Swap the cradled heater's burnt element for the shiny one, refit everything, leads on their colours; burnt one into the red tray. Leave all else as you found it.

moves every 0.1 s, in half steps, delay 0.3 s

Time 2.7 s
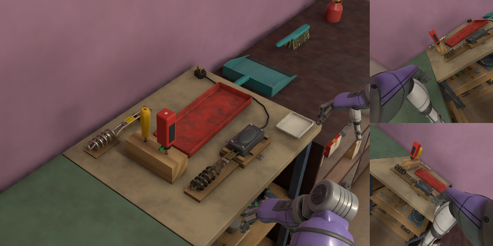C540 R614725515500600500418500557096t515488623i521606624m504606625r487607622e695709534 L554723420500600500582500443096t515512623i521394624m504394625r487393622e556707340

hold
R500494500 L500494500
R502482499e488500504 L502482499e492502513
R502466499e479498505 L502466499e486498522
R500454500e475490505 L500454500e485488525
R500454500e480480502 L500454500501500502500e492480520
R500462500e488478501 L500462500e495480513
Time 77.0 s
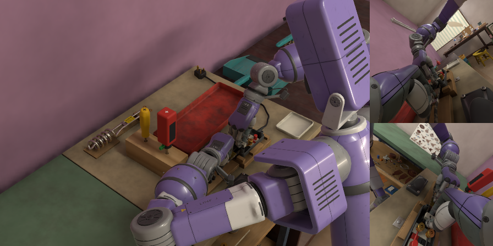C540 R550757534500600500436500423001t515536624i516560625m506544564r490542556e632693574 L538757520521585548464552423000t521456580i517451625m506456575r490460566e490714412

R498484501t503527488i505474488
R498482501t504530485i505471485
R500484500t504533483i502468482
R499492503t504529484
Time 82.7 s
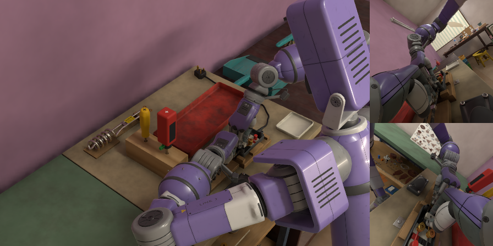C540 R550757534499600500436500423000t515537623i516559626m506544568r490541559e632694574 L542757522522585547465552423000t521456580i517451625m506456575r490460566e490718415

Rm500500497r500501499 Li501511495
hold
R497496502 Li502513494
R497494502 Li503515494
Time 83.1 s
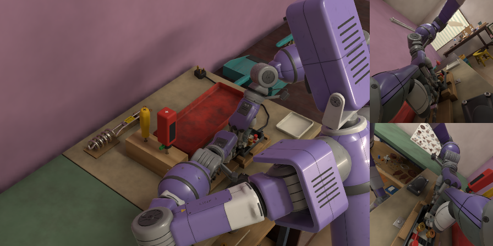C540 R550757534500600500436500423000t515537623i516559626m507544565r490541557e632694574 L541757523521585548465552422000t521456580i522453625m506456575r490460566e490718415

R497492502
hold
Li503513494
Li502512495
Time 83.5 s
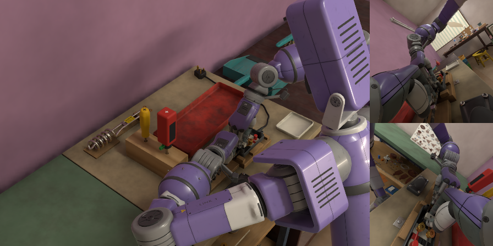C540 R550757534500600500436500423000t515537623i516559626m507544563r490542556e632694574 L542757522522585547464552423000t521456580i517452625m506456575r490460566e490718415

hold
R498492501 Li503513494
R498488501
R498486501
R498496501 Li503514494
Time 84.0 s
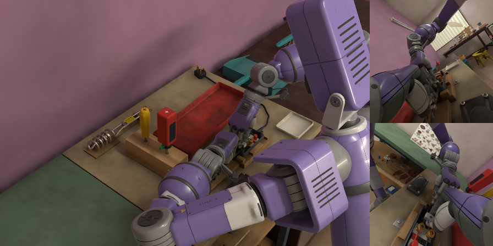C540 R550757534500600500436500423000t515537623i516559626m507544563r490542556e632694574 L541757522522585547464552423000t521456580i517452625m506456575r490460566e490718415

Li503515493
hold
R498502504
hold
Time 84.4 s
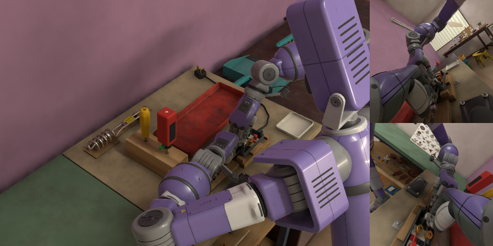C540 R550754534499600500436500423000t513538623i516559626m507544563r490542556e633693574 L542757522522585547464552423000t521456580i517451625m506456575r490460566e490718415

Rt512538477i511451466m500501500r500501500 Li503513494
hold
hold
R496504501 Li502512495
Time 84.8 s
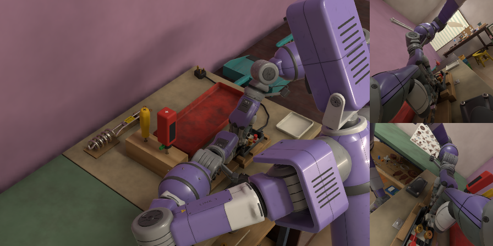C540 R550754534500600500436500423000t509539622i516559626m507544563r490542556e632692574 L542757522522585548464552423000t521456580i517452625m506456575r490460566e490718415

hold
Rt515537477
Li503513494
Li503515494
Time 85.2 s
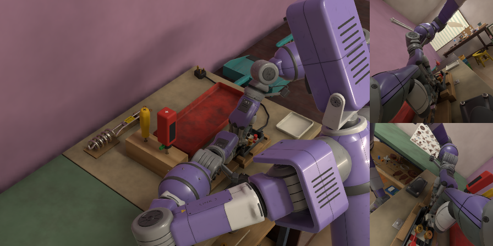C540 R550754534500600500436500423000t509539622i516559626m507545563r490543556e632693574 L542757522522585548464552423000t521456580i517451625m506456575r490460566e490718415

Rt514534481i510455472
R499500503t513527487i508461479 Li499515493
R499498503t510522491i506465483 L491530501i502513494
R497496502t504519492i506468486 L489512498i502512495
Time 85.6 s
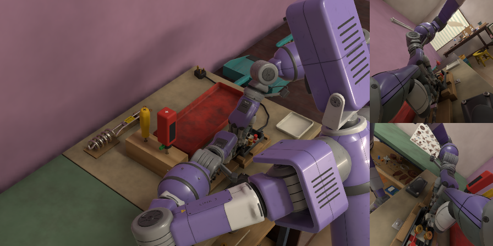C540 R550754534500600500436500423000t511539622i516560626m507545563r490543556e632693574 L540757522522585548465552422000t521456580i521450626m506456575r490460566e490718415

R496492501t498519493i506473488 L483488493
R497490499t496519493i505476490 L475456478i501512494
R504488499t495518493i504477490 L468432464i497505497
R518488497t495518493i504478490 L459434451498500501500i496500500
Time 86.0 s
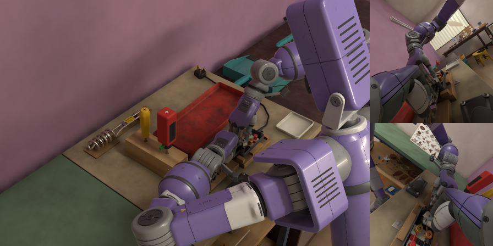C540 R550754534500600500436500423001t523535624i516557626m507545563r490543556e632692574 L541757522521586546464551422000t521456580i519454624m506456575r490460566e490717415

R529488500t496517494i504478491 L453444443495502503500i498494502
R552492498e549488498 L443458432489502505500t500499500i499496502
R578498497i502479491 L435470421485504506500i500498501
R590516496t502518494 L431482411480506509500i500498501
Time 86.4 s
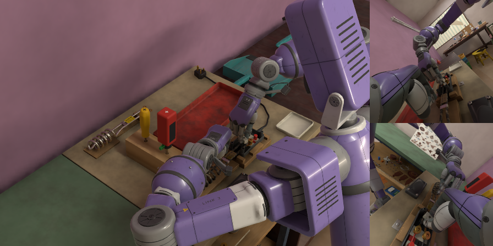C540 R551751534500600500436500423002t520534624i517557626m507545563r490543556e634691574 L534746514520587545464549420000t521457581i519461621m506456575r490460566e491705405

R585538497 L431490411476506511500i500498501
R560552500i501480491 L429494411475504513500i499498501
R530554501 L430496412475504513500e535492459
R510546500 L426496410475504513500
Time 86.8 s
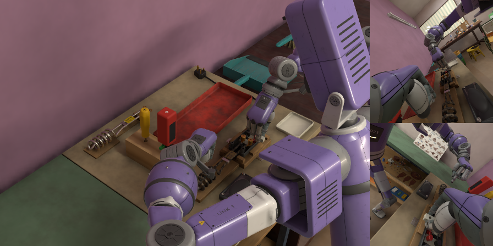C540 R565751534499600500436500423002t516533624i519556626m507545563r490543556e649691573 L521739498516592535460539417000t521456581i518455624m506456575r490460566e500697388

R502530499t503518494i504482492e494506502 L427496412475504513500
R500516500 L432496416475504513500
L441496424478504510500
R500502500t504519493i497481491 L451498439481504508500
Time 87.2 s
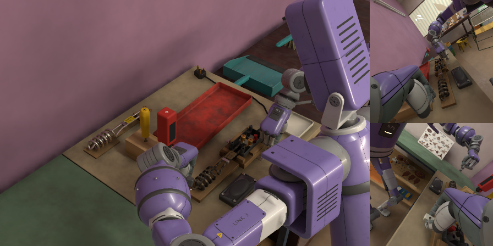C540 R574762534500600500436500423003t516533624i516556626m507545563r490543556e657697572 L506738477508598518455520413000t521456580i517454624m506456575r490460566e508694378

L464500455485502506500
Rt507519493 L477500474491500504500
Rt508518494i500482492 L490500490
hold
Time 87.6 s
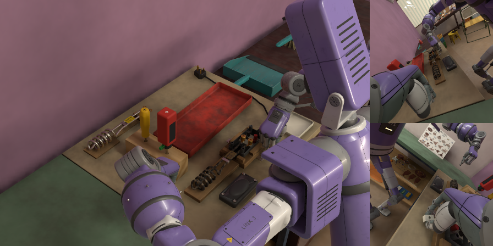C540 R574764534500600500437500423001t514533624i524554626m507545563r490543556e656697572 L493736461502600504451504413000t521456580i517454624m506456575r490460566e512693375

hold
Rt506520493i493480491
hold
R502498499t508518493
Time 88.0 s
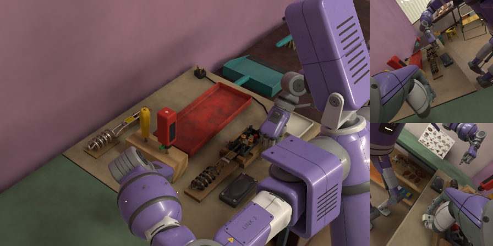C540 R574764534500600500436500423001t517533624i527554625m507545563r490543556e656697572 L490736457500600500451500413000t521456580i517454624m506456575r490460566e513692375

Ri501482492
Rt501518493i503484493
hold
Rt496518494i503483493
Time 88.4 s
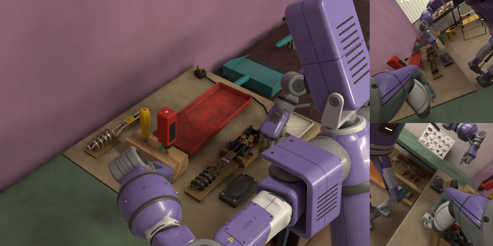C540 R574764534500600500437500423002t521533624i516555626m507545563r490543556e656697572 L490736457500600500451500413000t521456580i517454624m506456575r490460566e513692375

hold
R500500500500490500500
R500502500500476500500t497517494i504481492
R498502501500470500500
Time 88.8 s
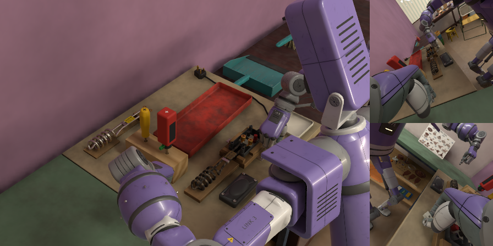C540 R574764534500600500436500423002t523534624i516556626m507545563r490543556e656697572 L490736457500600500451500413000t521456580i517454624m506456575r490460566e512692375

R497502499500470500500
R497502499500470500500i497479491
R498502501500468500500
R498506501500474500500t507517494
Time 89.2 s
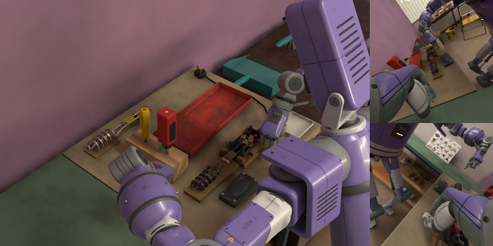C540 R574764534500600500448500415002t518534624i523556626m507545563r490543556e653698573 L490736457500600500451500413000t521456580i517454624m506456575r490460566e512692375

R498510501500482500500i502481492e478500503
R500510500500490500500
hold
Rt499518494i503483493
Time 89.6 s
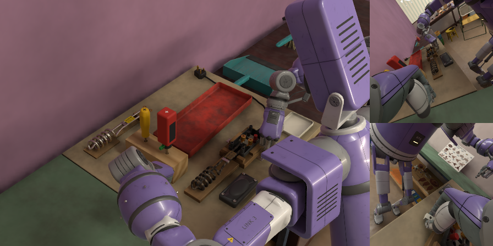C540 R574765534500600500468500405002t517533624i516556626m507545563r490543556e648699574 L490736457500600500451500413000t521456580i517454624m506456575r490460566e512692375

hold
Rt498516495i502485494
Rt500507498i501494498
Rt501500500i500501500
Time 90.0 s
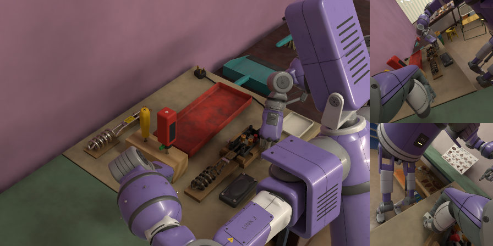C540 R574766534499600500473500404002t520533624i516556626m507545563r490543556e646699574 L490736457500600500451500413000t521456580i517454624m506456575r490460566e512692375

Rt502499500
Rt501499500i500502500
Rt501499500i500503500
Rt500496500i499506500m500500501
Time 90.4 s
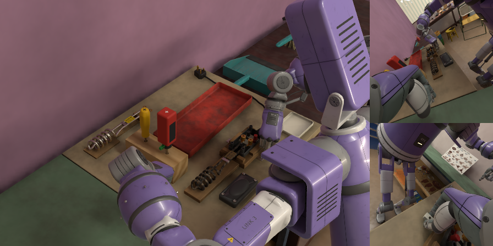C540 R574766534499600500473500404004t519531624i516556626m507545563r490543556e646699574 L490736457500600500451500413000t521456580i517454624m506456575r490460566e512692375

Rt497495500i498510500m500501503r500498504
Rt495494500i498510500m500499506r500497506
Rt494495500i499509500m500498508r500497507
Rt494496500r500499506
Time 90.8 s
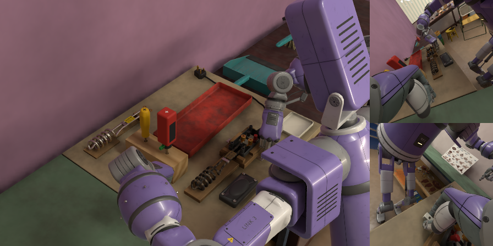C540 R574766534500600500473500404007t520530624i516558625m507545563r490543556e646699574 L490736457500600500451500413000t521456580i517454624m506456575r490460566e513692375

Rt497503499i500499499m499499506r500500504
Rt500511498i502489498m500500501r500500501
Rt502519496i503482496m500500497r500500497
R500500500t502518495i503482495m500500497r500500497
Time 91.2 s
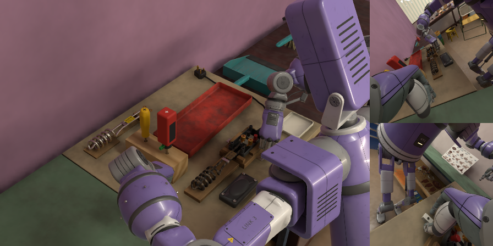C540 R574766534500600500473500404015t516525624i515569625m507543571r490540563e646699574 L490736457500600500451500413000t521456580i517454624m506456575r490460566e513692375

R500488500m500500497r500500497
R501472502500504500500m500500497r500500497
R501464502500516500500t501509497i501491497
R500466500500530500500t500506499i500494499m500500497r500501497
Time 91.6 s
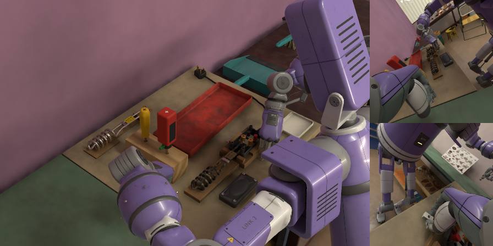C540 R574766534500600500472500404001t516535623i517559624m507543570r490540563e646699574 L490736457500600500451500413000t521456580i517454624m506456575r490460566e512693375

R500472500499538498500t500503500i500497500m500500497r500501497
R499476498499542498500t500501500i500499500m500500497
R500482500500536500500t501499500i500500499m500501498r500501499e526480492
R500486500500526500500t501499500i500501500m500501500r500501501e520482494
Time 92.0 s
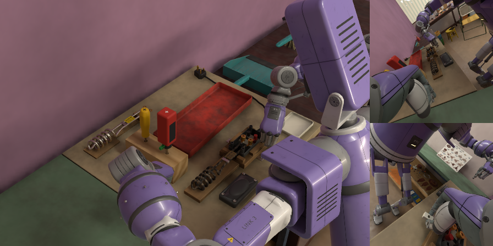C540 R574760534500600500461500408001t515535623i516559624m507543567r490540559e650696573 L490736457500600500451500413000t521456580i517454624m506456575r490460566e512692375

R500492500500516500500t501501500i500499500m500500502r500500502
Rt500501500m500500504r500500503
R500500500t499498500i499501500r500499503
Rt499500500i499500500m500500504r500499503
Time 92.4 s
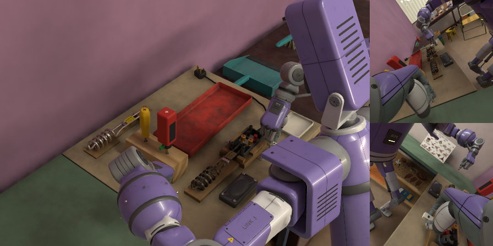C540 R574755534500600500439500421004t516533623i516561624m507544564r490542557e656693572 L490736457500600500451500413000t521456580i517454624m506456575r490460566e513692375

Rt500501500i500499500
R498514501500496500500t501506499i501495499m500500501
R498532501500494500500t500498501i500501501m499500504r500500504
R498542501500494500500t500502501i500498501m499500505
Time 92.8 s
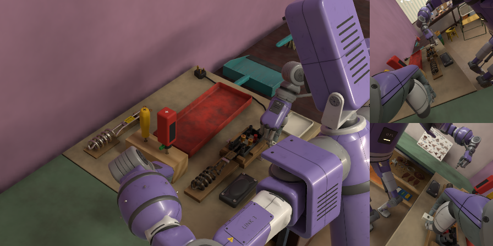C540 R574755534500600500436500423005t515532623i515562625m507544568r490541561e657692572 L490736457500600500451500413000t521456580i517454624m506456575r490460566e513692375

R499542503500496500500
R499534503t500504500i500495500r500500501
R500522500t500505500i501494500
R500522500
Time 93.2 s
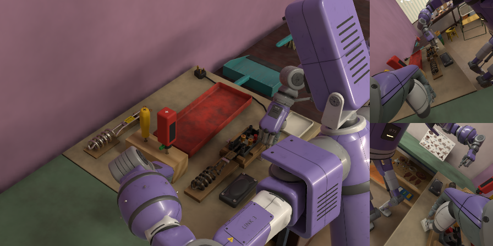C540 R574760534500600500439500421003t515534624i516561625m506543573r490541565e655695572 L490736457500600500451500413000t521456580i517454624m506456575r490460566e512692375

Ri501494499
Rt499505500i500496500
Rt499506500i500499500
R498502501500500500500t499505499i500498499
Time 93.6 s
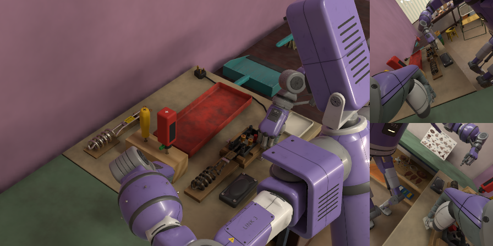C540 R574763534500600501440500420000t516537625i516555626m506544575r490541566e655696572 L491736457500600500451500413000t521456580i517454624m506456575r490460566e513692375

R498502501t499506498i501494498m500500499
Rt500508497i501490497m501500497r500500497
Ri501491497
R500500500500500500500m500500497r500500497
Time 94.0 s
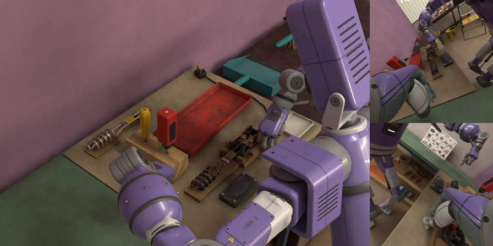C540 R574763535501600501440502420000t516539625i516554626m506544575r490541566e654696572 L491736457500600500451500413000t521456580i517454624m506456575r490460566e512692375

Rm500500497r500500497
Rm500500497
Rm500500497r500500497
Ri501493498m500500497r500501497
